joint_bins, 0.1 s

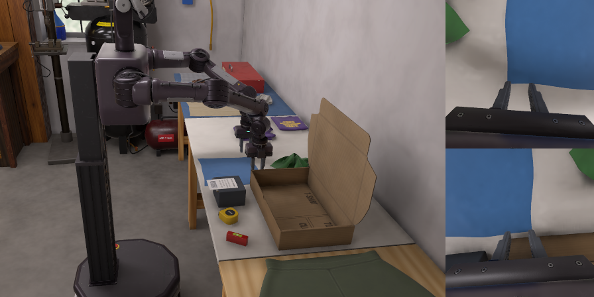R joints 91 9 -123 57 -62 17 52, 595 -103 62, 0 0 -100, 100 1 0, 32. L joints 89 12 -122 58 -62 16 50, 595 125 49, 0 0 -100, -100 0 0, 32. Torso joints 768. Base. Camera 157 -1594 902, 17 89 -43, 99 -17 4

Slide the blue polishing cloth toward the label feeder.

126 127 127 125 129 128 127 74 126 127 128 126 129 128 127 73 128 128 128 128
